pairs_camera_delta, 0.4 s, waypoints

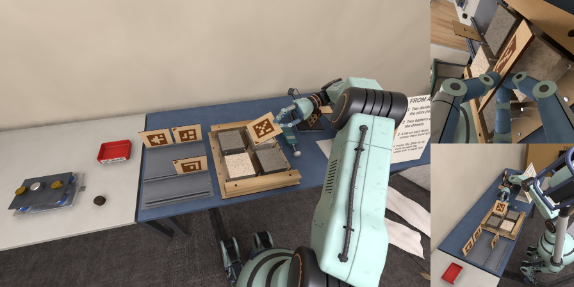R 271 -94 690, -85 48 22, 46 48 75, 0, tips 0 -11 147, 6 4 146, -5 4 146. Base. Head -12 53. Camera 627, 0 -61 -79

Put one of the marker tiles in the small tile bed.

position x=-3 y=+5 z=+5 rotation rx=-0.4 ry=-1.7 rz=+2.0 thumb thumb_x=+0 thumb_y=+12 thumb_z=-6 index index_x=-12 index_y=-7 index_z=-8 middle middle_x=+13 middle_y=-9 middle_z=-8 | base forward=+0 left=+0 turn_left=+0.0 | head pan=-0.2 tilt=+0.0
